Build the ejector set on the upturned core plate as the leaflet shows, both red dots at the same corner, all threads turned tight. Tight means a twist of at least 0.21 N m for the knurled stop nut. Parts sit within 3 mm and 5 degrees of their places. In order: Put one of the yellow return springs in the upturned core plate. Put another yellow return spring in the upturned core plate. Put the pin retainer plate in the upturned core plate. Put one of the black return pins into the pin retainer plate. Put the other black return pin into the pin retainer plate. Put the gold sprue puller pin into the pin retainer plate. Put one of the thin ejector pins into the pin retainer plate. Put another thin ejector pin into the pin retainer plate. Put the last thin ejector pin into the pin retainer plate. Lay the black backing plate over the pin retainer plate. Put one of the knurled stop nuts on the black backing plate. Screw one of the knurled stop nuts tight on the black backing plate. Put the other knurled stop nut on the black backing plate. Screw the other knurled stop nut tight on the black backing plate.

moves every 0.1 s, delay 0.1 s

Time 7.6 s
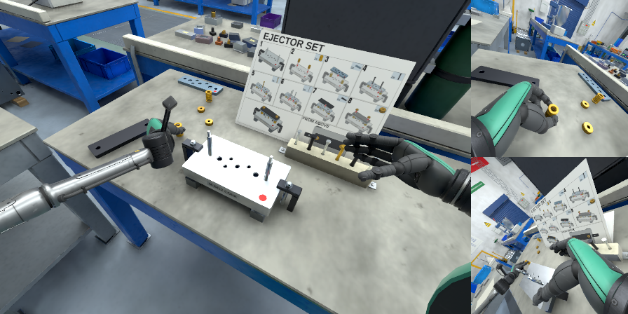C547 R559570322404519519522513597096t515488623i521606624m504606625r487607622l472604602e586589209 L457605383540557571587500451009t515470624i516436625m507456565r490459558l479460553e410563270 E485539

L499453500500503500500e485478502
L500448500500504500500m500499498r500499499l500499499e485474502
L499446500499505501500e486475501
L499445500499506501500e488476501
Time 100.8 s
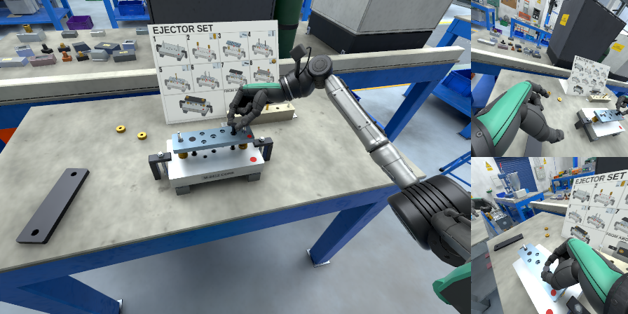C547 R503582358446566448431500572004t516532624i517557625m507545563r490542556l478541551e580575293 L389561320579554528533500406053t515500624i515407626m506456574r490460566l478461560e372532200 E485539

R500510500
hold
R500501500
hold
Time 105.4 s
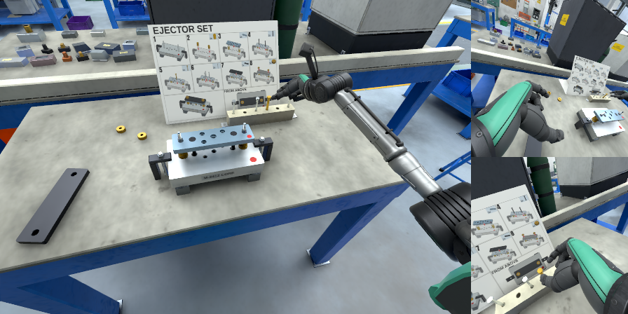C547 R538588407435566539552500586015t515525625i515568625m506543575r490540566l478539559e588574289 L389561320579554528533500406053t515500624i515407626m506456574r490460566l478461560e372532200 E485539

hold
R493505503
R486511507
R487510506
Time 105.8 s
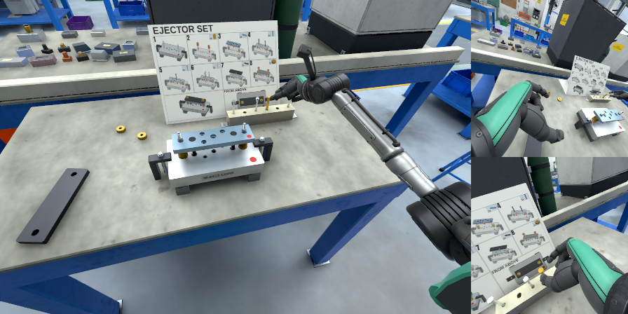C547 R536590409435566539552500586015t515525625i515568625m506543575r490540566l478539559e585574290 L389561320579555528533500406053t515500624i515407626m506456574r490460566l478461560e372532200 E485539

R493505504
R497503501
hold
hold
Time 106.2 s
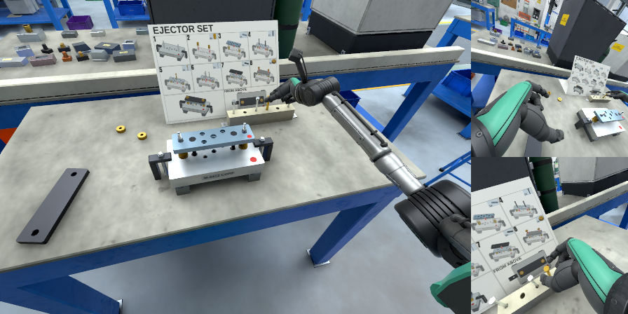C547 R534592410435566539552500586015t515525625i515568625m506543575r490540566l478539559e583575291 L389561320579554528533500406053t515500624i515407626m506456574r490460566l478461560e372532200 E485539

hold
Rt500504500i500498500
Rt500507500i500496500
Ri500496500
Rt500505500i500495500
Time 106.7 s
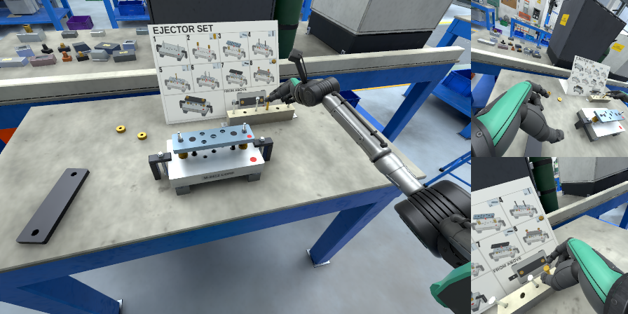C547 R534592410435566539552500586008t515531625i515565625m506543574r490540566l478539559e583575291 L389561320579554528533500406053t515500624i515407626m506456574r490460566l478461560e372532200 E485539

Rt500505500i500495500
Rt499505500i500495500
Rt500505500i501495500
Rt500503499i500497499
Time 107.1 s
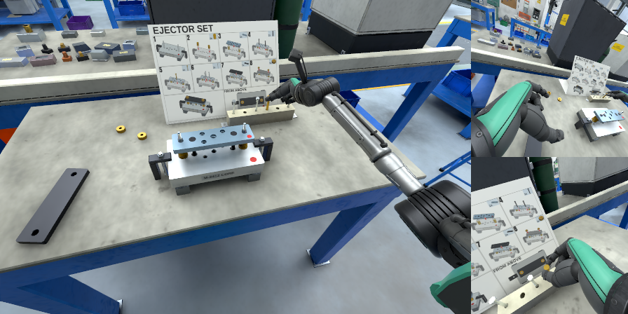C547 R534592410435566539552500586002t515535625i515561626m506543575r490540566l478539559e583575291 L389561320579554528533500406053t515500624i515407626m506456574r490460566l478461560e372532200 E485539

Rt501507497i501493497m500500498r500501499l501500499
Rt501512496i502489496m500500497r500500497l501500497
Rt501513495i502488496m500500497
R500499500m500500497r500500497l501500497
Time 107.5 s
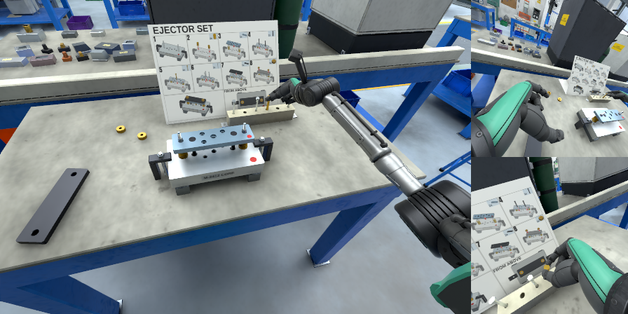C547 R534592410436566539552500586000t515536624i516560625m506543572r490540563l479539557e583575291 L389561320579554528533500406053t515500624i515407626m506456574r490460566l478461560e372532200 E485539

Rm500500497r500500497
Ri502488496m500500497r500500497l500500498
Rm500500497r500500497l500500498
R500499500
R500496500m500500497r500501497l500501498
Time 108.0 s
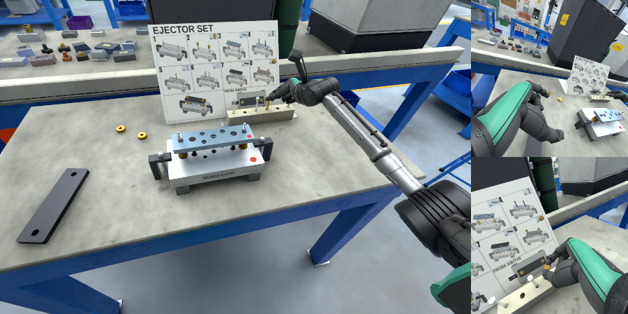C547 R534592410435566539552500586000t515536624i516560625m506544568r490540560l479539554e583575291 L389561320579554528533500406053t515500624i515407626m506456574r490460566l478461560e372532200 E485539

R500491500
R501481500t502512497m500500497l500501498
R500473500r499501499l500501499
R497466496500497500500
